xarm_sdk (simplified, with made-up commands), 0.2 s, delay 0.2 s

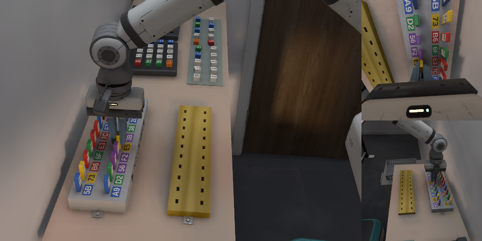R 699 76 27, 0 0 -100, 100 5 0, 7. Camera 498 773 636, 8 -78 -62, -99 -12 3
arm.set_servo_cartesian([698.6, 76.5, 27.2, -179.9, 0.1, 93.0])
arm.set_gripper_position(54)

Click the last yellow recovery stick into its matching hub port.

arm.set_servo_cartesian([698.6, 76.5, 27.8, -180.4, 0.2, 93.0])
arm.set_gripper_position(169)
